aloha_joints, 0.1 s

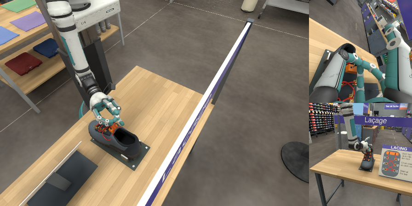R joints 36 59 110 156 64 -78, 651 -307 214, 94 -21 -27, -25 -96 -13, 0, tips 0 -7 134, 90 -30 145, 5 5 133, -6 8 135, -90 -29 145. Torso joints 859. Base. Camera 1028 -482 849, -39 46 -80, 76 65 0
[0.622, 1.028, 1.928, 2.715, 1.124, -1.358, 0.00, 0.000, -0.007, 0.134, 0.090, -0.030, 0.145, 0.005, 0.005, 0.133, -0.006, 0.008, 0.135, -0.090, -0.029, 0.145, 0.859, 0.000, 0.000, 0.000]

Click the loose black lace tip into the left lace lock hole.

[0.633, 1.027, 1.952, 2.707, 1.146, -1.367, 0.00, 0.000, 0.002, 0.126, 0.090, -0.030, 0.145, 0.000, -0.001, 0.127, 0.000, -0.001, 0.126, -0.090, -0.029, 0.144, 0.859, 0.000, 0.000, 0.000]
